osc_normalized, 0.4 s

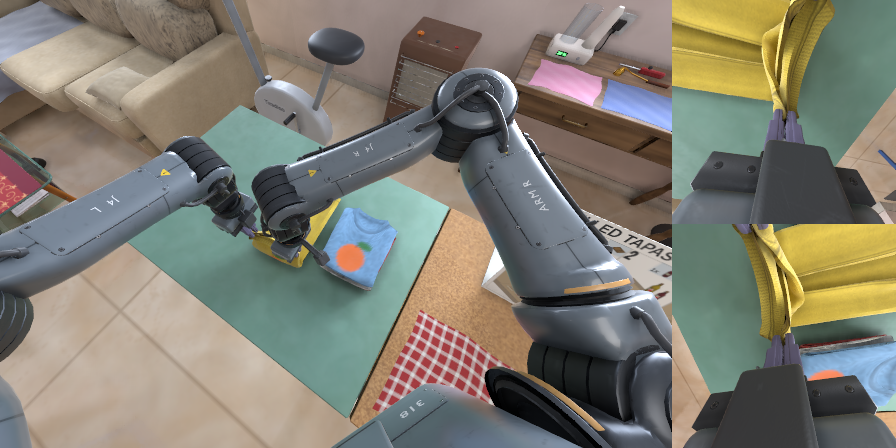R 439 -19 914, 9 7 -99, 58 -81 -1, 6. L 550 67 912, -4 -1 -100, -59 81 1, 7. Camera 214 -28 1489, 38 -20 -90, -46 -89 0

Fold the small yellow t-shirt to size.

[0.035, -0.048, 0.000, 0.000, 0.000, 0.000, 0.85, 0.030, -0.045, 0.007, 0.000, 0.000, 0.000, 0.86]
